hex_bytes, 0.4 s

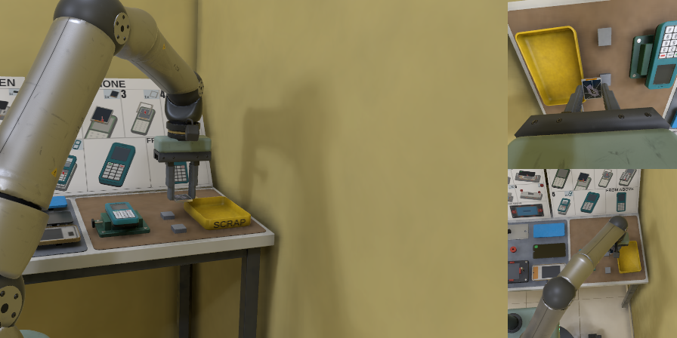R -139 318 1104, -1 100 0, -91 -1 -41, 35. Camera 369, 1 23 97, 100 -5 0

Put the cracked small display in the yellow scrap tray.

7D051D7F27D47FE7D1C5A
